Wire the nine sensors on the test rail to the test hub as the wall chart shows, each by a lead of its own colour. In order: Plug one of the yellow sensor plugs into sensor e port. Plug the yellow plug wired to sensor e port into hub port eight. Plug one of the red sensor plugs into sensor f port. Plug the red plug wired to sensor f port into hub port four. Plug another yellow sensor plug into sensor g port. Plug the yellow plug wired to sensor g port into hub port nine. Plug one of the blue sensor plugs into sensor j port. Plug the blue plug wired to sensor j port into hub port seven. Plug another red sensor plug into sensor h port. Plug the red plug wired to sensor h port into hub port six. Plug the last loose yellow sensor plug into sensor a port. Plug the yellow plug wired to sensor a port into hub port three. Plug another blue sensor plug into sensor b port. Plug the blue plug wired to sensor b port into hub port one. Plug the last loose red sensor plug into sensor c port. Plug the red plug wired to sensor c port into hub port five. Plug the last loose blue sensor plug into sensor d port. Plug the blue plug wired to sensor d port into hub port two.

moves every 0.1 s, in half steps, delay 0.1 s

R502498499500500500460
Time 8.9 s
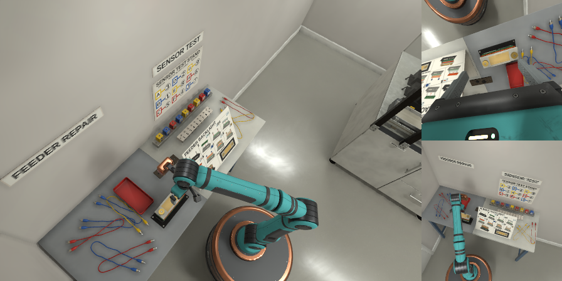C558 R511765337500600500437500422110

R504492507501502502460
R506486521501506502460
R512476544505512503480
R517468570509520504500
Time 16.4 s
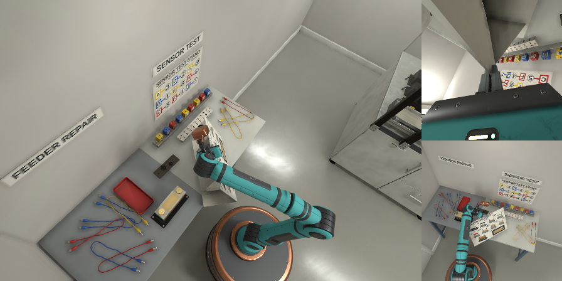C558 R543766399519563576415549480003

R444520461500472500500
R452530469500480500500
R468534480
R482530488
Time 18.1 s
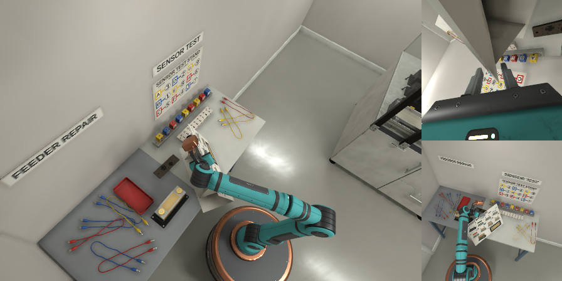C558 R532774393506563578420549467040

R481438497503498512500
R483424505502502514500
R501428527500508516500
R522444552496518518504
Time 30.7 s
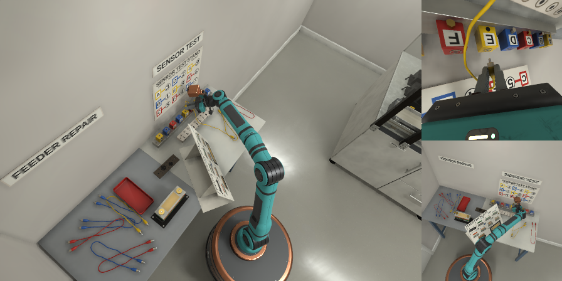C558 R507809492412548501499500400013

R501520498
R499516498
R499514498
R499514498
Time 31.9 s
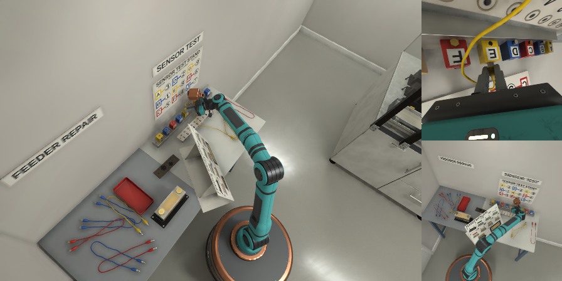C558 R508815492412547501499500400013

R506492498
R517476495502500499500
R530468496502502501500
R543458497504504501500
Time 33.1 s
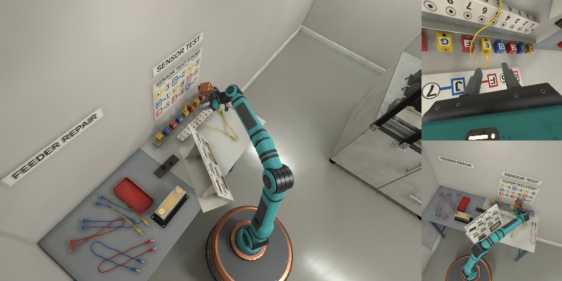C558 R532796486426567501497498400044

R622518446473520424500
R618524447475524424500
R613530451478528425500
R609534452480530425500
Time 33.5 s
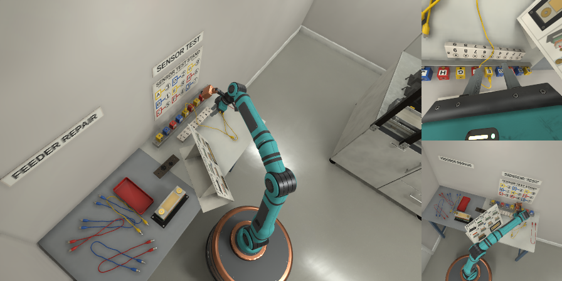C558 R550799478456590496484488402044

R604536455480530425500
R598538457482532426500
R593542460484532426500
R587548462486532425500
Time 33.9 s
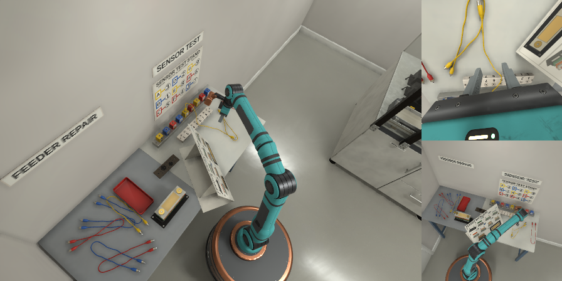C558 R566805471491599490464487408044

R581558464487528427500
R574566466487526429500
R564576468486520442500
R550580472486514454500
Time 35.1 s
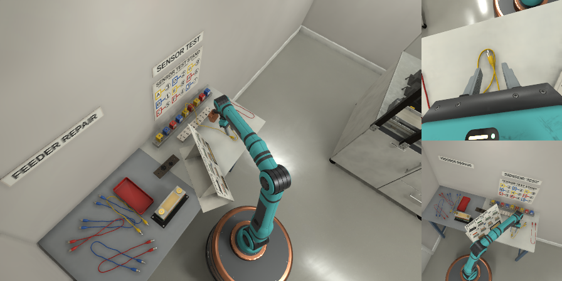C558 R584826463540587472443500418044

hold
R512508491500486500483
R523520484500474500500
R532530479501474502500
R534534479
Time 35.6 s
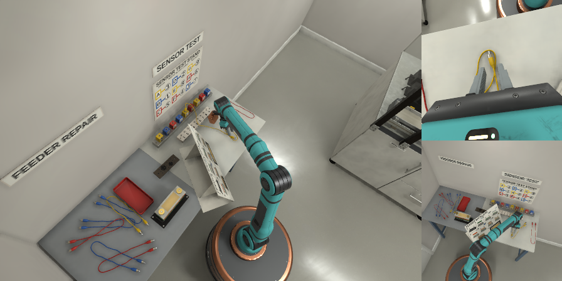C558 R585827462541587474447500415027

R528530482
R521524486502496499490
R514516492
R508510498
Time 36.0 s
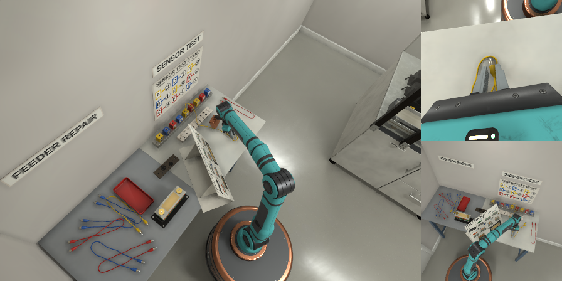C558 R590833459543588477454500411017

R507504504500500500500
R506502509
R508498512
R508498514
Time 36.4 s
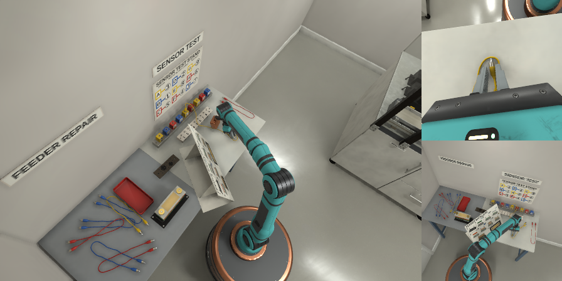C558 R591834460543587478454500411017

R507498511
R506500507
R503504503
R502506499
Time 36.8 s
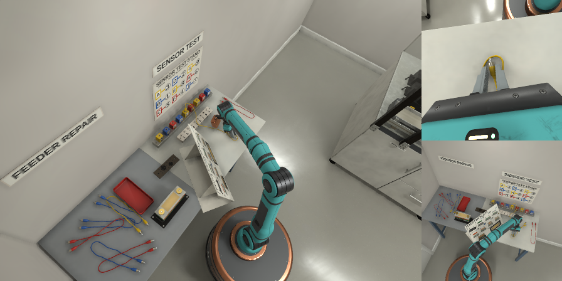C558 R592834462543587477454500411017

hold
R501504498500500500483
hold
hold
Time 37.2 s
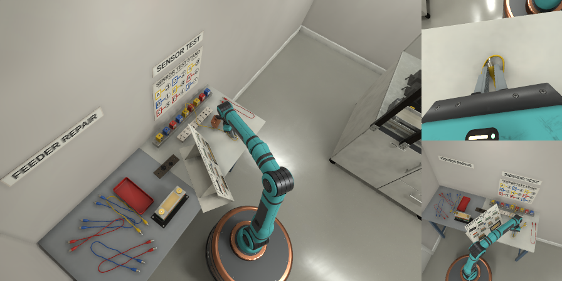C558 R592835462543587477454500411013

hold
R501496498
R499484498504500501500
R498466501508500506500
R491442505517502516500
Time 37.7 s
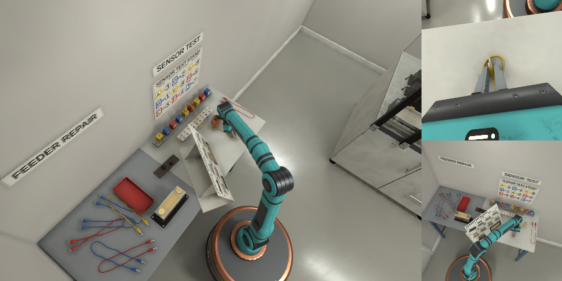C558 R592835462543587477454500411013

R482424509522504529500
R466424520527506545500
R450432530528504559500
R436444540529500569500
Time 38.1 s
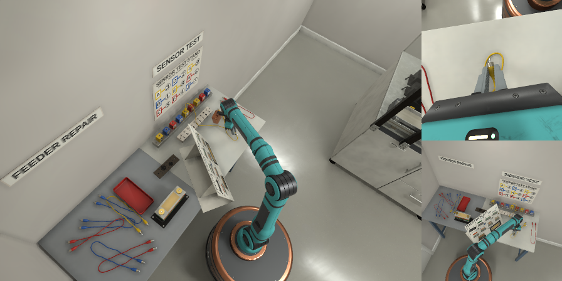C558 R590826464532594485452503412013

R427452545529496575500
R420454550531492577500
R415454554533490576500
R412454559537490577500
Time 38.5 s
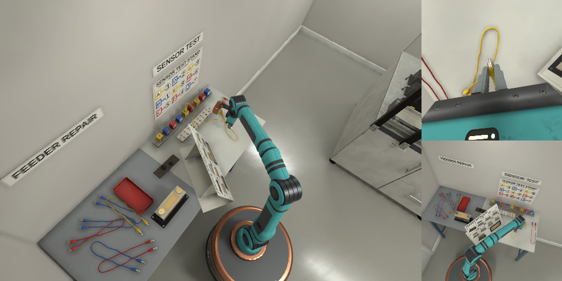C558 R580819470497600499453498412013

R408452560539494576500
R406450565543498575500
R403448570545502575500
R398448575546510572500
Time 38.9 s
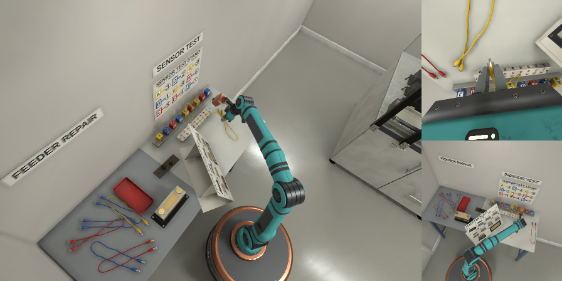C558 R567812479459590517458498409013

R397452580546516570500
R400468581542524563500
R407488577535526553500
R423522566523524537500
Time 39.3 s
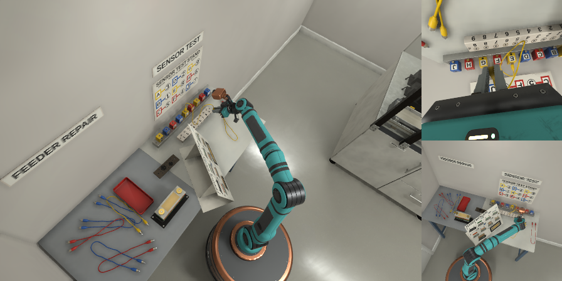C558 R551805491433564538453503412013

R439546550511520524500
R461556531502512514500
R475550515498506507500
R487534506496502501500
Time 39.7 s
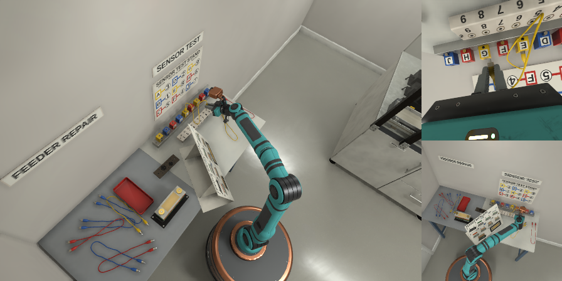C558 R541810501428548551443502418013

R494520500
hold
hold
hold
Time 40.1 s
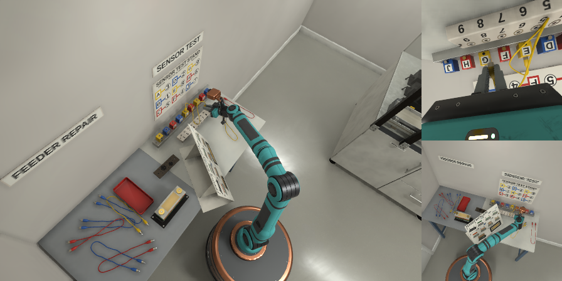C558 R539814501429549551442500418013

hold
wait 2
R501510498
R501522498
R499534498
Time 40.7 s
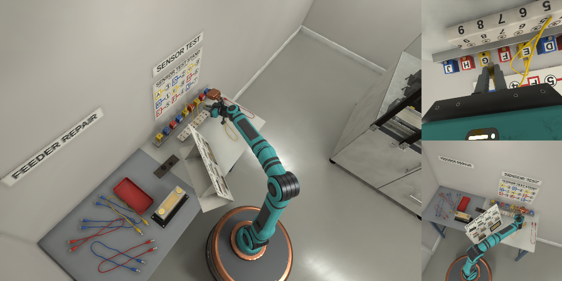C558 R539815501429549550442500418013

R499536498
R499534498
R501528498
R501522498
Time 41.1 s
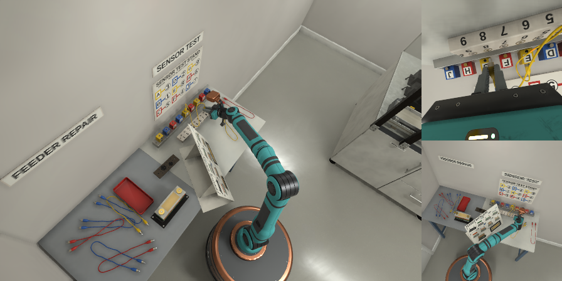C558 R539819502429549550442500418013

R501518498
R499514498
R499514498
R499514498
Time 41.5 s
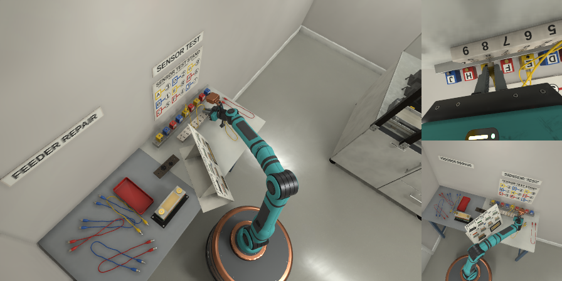C558 R539824502429549550442500418013

R501518498
R499520498
R499520498
R500518500
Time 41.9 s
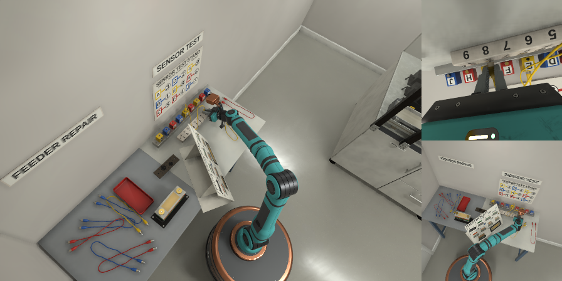C558 R539825501428548550442500418013

hold
hold
hold
R500504500498500499515
R501498498498500499508
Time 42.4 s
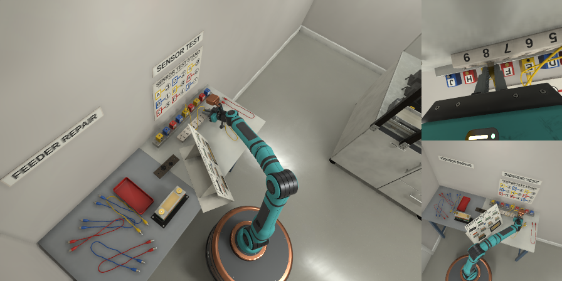C558 R539826501428547551442500418013

R507492494
R514486490499502498500
R526474481502502499500
R538458473504504499500
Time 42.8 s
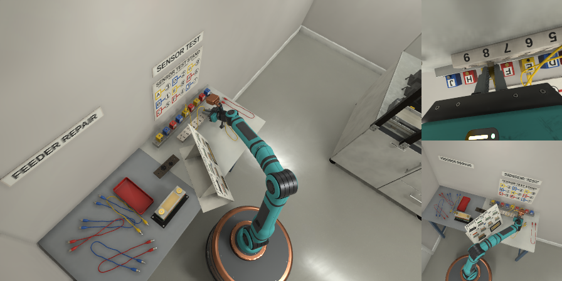C558 R539826501428548550443499418013

R546434471501508504500
R549422474494512510500
R548422487480520520500
R545434498464524526523
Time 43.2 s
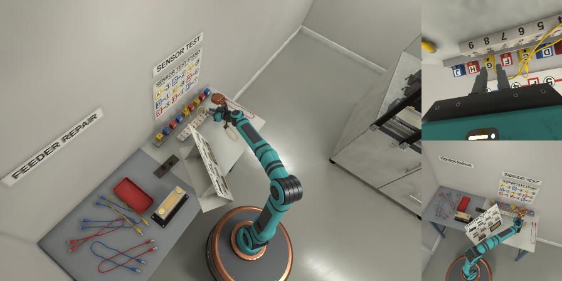C558 R545819498429547553440499420021

R538456510451530532500
R534474518443532534500
R533488522440534533500
R532494525440534531500
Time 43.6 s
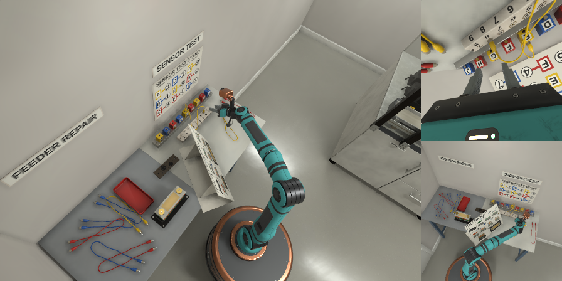C558 R552811499429548552431469435044

R530496525439534529500
R530500525439536529500
R530500525439536527500
R530502525439538527500
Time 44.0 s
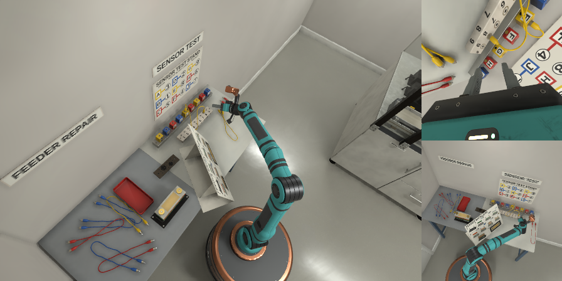C558 R557811503430553549429441462044

R527502524440538524500
R527502524440540524500
R529500523442542522500
R530502525442544522500
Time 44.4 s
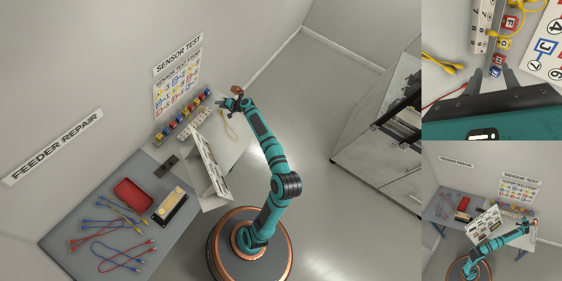C558 R561811507432558545434425498044

R530500525441546520500
R530500525441546520500
R530500525443548518500
R530502525445548517500
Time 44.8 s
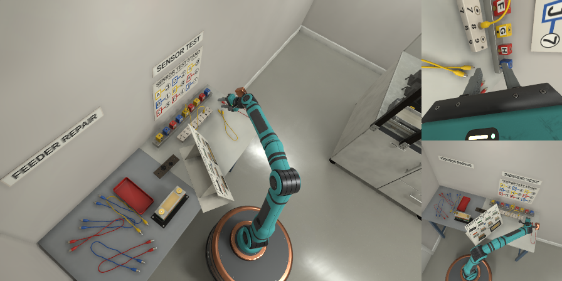C558 R565812511435564541447423536044

R530502525444550515500
R529502523446550515500
R530502525446552515500
R528502526448554514500
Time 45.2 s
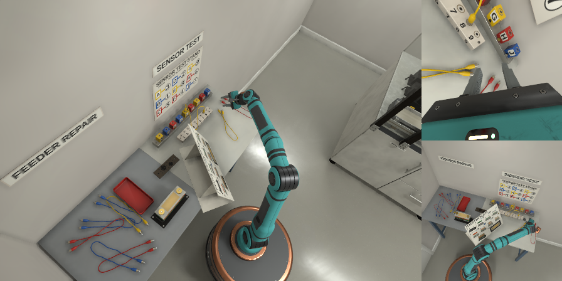C558 R570813515440570538467435568044

R528500526450556514500
R529500523451556511500
R529502523451558511500
R529504523453558509500
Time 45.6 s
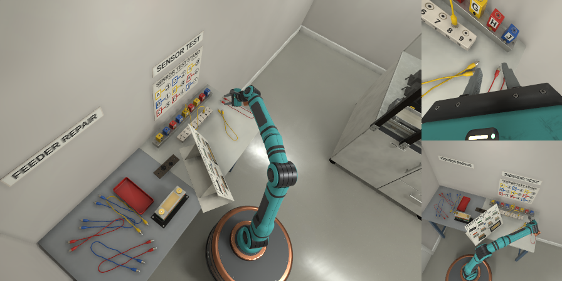C558 R573813519444575535490452587044

R530504525453560509500
R530506525455560508500
R528514528456560508500
R528520528460558507500
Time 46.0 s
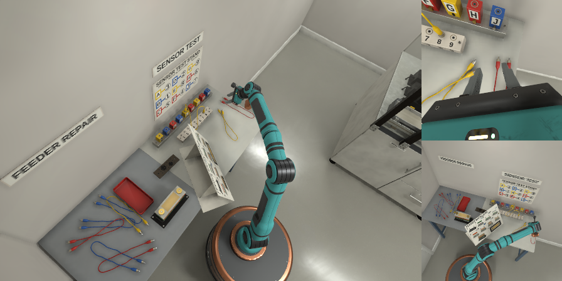C558 R578814523451581532520475595044

R521538525464548504500
R514550523469538502500
R507552517478522502500
R501546510485512500500
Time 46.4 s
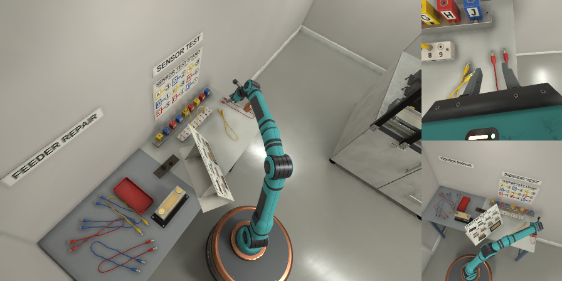C558 R581820528457586527548496588044

R499530504
R498516501
hold
hold
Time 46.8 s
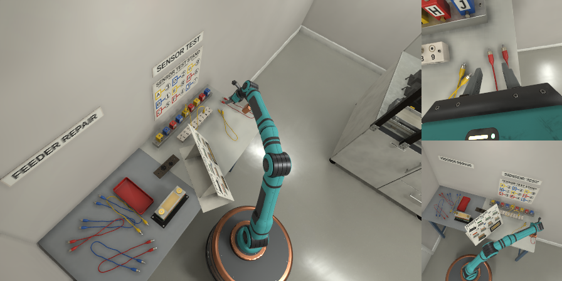C558 R581826529458587524551500586044

hold
hold
R488510503500500500483
R475522509
R465534516500498500500
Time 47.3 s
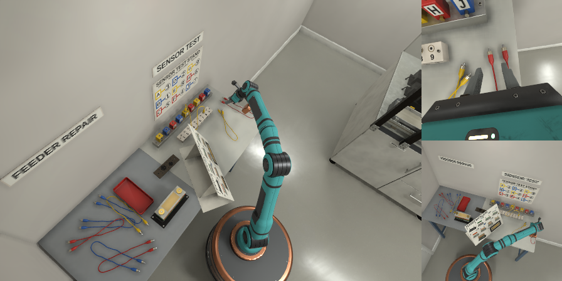C558 R581826529458587524551500586031

R463536518
R471532514
R478528510
R486522504
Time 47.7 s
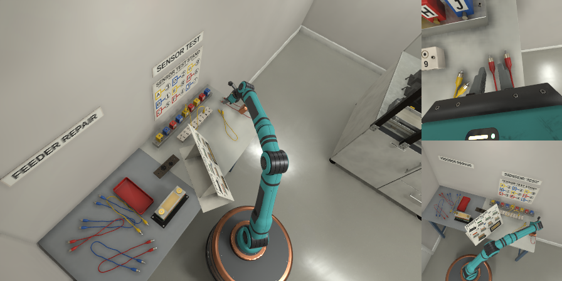C558 R576832532458588524550500587027

R492516502
R498508499
R499504498
hold
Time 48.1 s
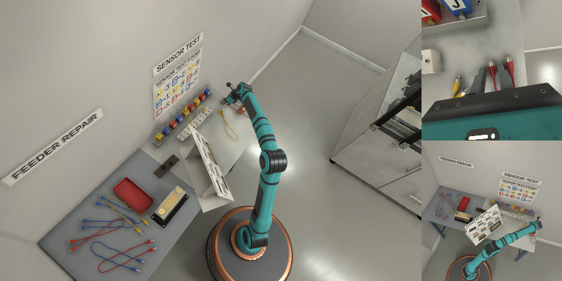C558 R574835533458588524550500587027

hold
R501500498500500500473
hold
hold
R499500496
